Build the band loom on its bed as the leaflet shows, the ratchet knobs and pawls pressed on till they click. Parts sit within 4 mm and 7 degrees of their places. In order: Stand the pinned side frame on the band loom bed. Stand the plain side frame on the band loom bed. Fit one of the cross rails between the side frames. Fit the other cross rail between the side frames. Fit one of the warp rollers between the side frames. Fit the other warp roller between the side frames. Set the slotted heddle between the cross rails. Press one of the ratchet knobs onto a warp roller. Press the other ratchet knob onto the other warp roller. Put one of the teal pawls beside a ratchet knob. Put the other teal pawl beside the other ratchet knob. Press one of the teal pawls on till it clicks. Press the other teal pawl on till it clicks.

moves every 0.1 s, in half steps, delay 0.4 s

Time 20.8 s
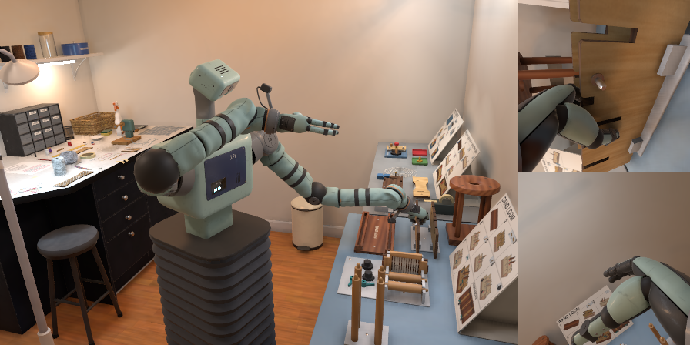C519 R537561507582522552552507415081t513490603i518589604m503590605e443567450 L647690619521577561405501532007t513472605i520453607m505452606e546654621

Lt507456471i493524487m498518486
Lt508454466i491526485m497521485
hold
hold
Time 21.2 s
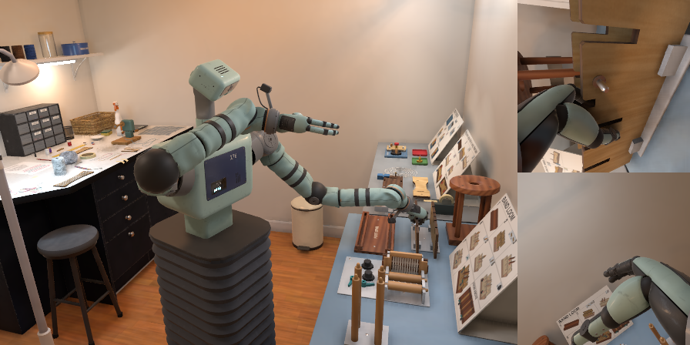C519 R537561507582522552552507415081t513490603i518589604m503590605e443567450 L647690619521577561405501532004t513472605i522455606m506455605e546654621

L496484501i491527484
L496470501
L496466501
L496466499
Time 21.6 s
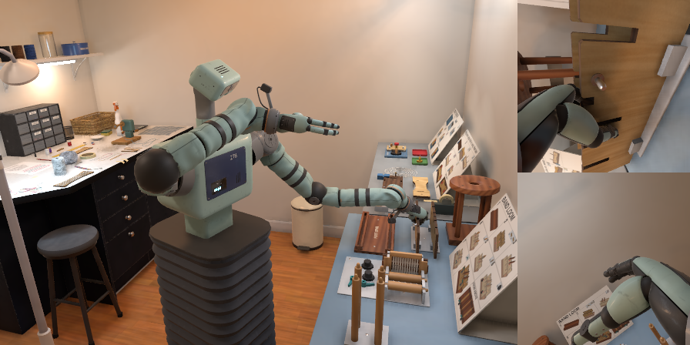C519 R537561507582522552552507415081t513490603i518589604m503590605e443567450 L648690619521577561405501532002t513470604i521455606m505455605e546654621

L498464498
L498466498
L498468498
L498472498
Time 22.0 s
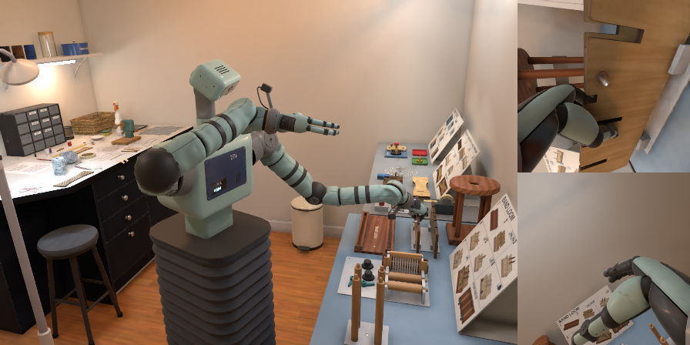C519 R537561507582522552552507415081t513490603i518589604m503590605e443566450 L647685619521577561405501532002t513470604i521455606m505455605e546654621

L498482500
hold
L496494499
L496494499
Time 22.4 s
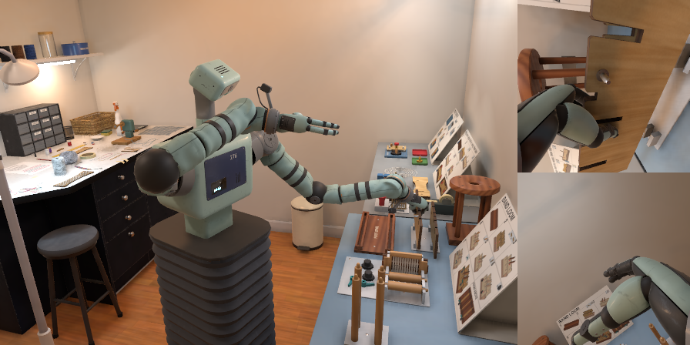C519 R537561507582522552552507415081t513490603i518589604m503590605e443567450 L647679619521577561405500532002t513470604i521455606m505455605e547654621

L494494501
L479494506498500500500
L458494512
L433494523496500501500
L416494530494502501500
